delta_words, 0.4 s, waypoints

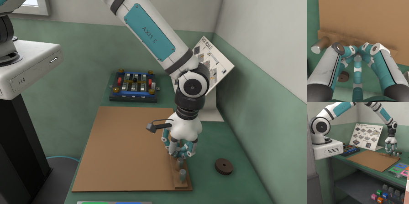R 111 442 386, -1 100 0, 58 0 82, 14, tips 0 -14 146, 13 -5 146, 9 12 146, -9 12 146, -14 -5 146. Base. Camera 502, 4 56 83, 100 -8 0

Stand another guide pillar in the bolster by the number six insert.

R up 21 close 14t500518489i477508483m484479481r516480483l524508483 B500500500
